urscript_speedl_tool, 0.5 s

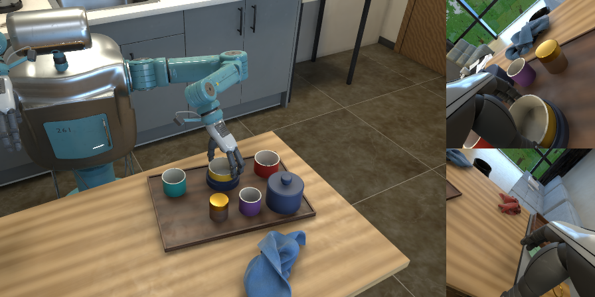R -494 575 781, 0 100 0, 31 0 -95, 96, tips 15 -12 123, 21 106 124, 4 106 125. L 9 759 872, -1 100 -1, -73 0 68, 78, tips 15 1 124, 21 -92 126, 4 -91 125. Base. Camera 823, 1 62 78, 100 -1 0

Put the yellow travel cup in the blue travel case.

speedl(in_tool([0.000, 0.000, 0.000, 0.00, 0.00, 0.00]), a=5) # right
rq_move(0) # right
set_thumb([0.000, 0.000, 0.000]) # right
set_index([0.000, 0.000, 0.000]) # right
set_middle([0.000, 0.000, 0.000]) # right
speedl(in_tool([-0.009, -0.005, -0.046, 0.00, 0.00, -0.02]), a=5) # left
rq_move(12) # left
set_thumb([0.001, 0.018, -0.001]) # left
set_index([0.000, -0.015, 0.002]) # left
set_middle([0.000, -0.025, 0.000]) # left
set_base([0.000, 0.000, 0.000])
